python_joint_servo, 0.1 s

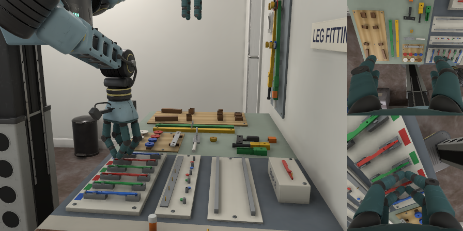R joints 63 60 -108 132 51 -71 -71, 280 -186 41, 0 0 -100, -88 47 0, 0, tips 19 -7 131, 19 6 131, -19 7 131, -19 -8 131. L joints 115 39 -92 102 -68 99 -25, 434 125 391, 0 0 -100, 0 -100 0, 112, tips 19 66 131, 19 -66 131, -19 -66 131, -19 66 131. Torso joints 780. Base. Camera 515 -957 316, -13 97 -23, 99 13 -1
right.servo_j([1.106, 1.045, -1.878, 2.296, 0.886, -1.235, -1.242])
right.gripper.move(0.000)
right.move_thumb(0.019, -0.007, 0.131)
right.move_index(0.019, 0.006, 0.131)
right.move_middle(-0.019, 0.007, 0.131)
right.move_ring(-0.019, -0.008, 0.131)
left.servo_j([2.004, 0.673, -1.608, 1.782, -1.189, 1.726, -0.438])
left.gripper.move(0.112)
left.move_thumb(0.019, 0.066, 0.131)
left.move_index(0.019, -0.066, 0.131)
left.move_middle(-0.019, -0.066, 0.131)
left.move_ring(-0.019, 0.066, 0.131)
torso.move(0.780)
base.move(0.000, 0.000, 0.000)

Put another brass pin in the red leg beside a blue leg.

right.servo_j([1.074, 1.047, -1.889, 2.311, 0.844, -1.234, -1.177])
right.move_thumb(0.019, -0.006, 0.131)
right.move_index(0.019, 0.003, 0.130)
right.move_middle(-0.019, 0.004, 0.129)
right.move_ring(-0.019, -0.004, 0.130)
